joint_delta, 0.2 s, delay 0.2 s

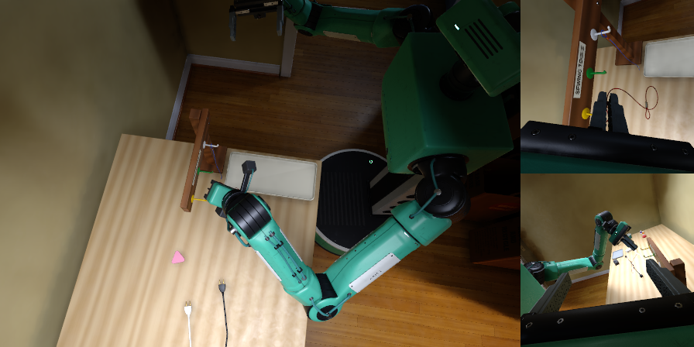R joints 52 34 -11 108 -62 75 -16, 536 -152 524, 0 100 -7, 98 -2 -21, 110. L joints 54 36 -20 109 73 -98 -63, 625 218 379, 43 -51 -75, -80 17 -57, 4. Torso joints 652. Camera 514 467 1222, 0 -32 -95, -100 -2 0

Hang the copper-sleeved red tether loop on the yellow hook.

R500500500499500500500500 L503498497487501500494496
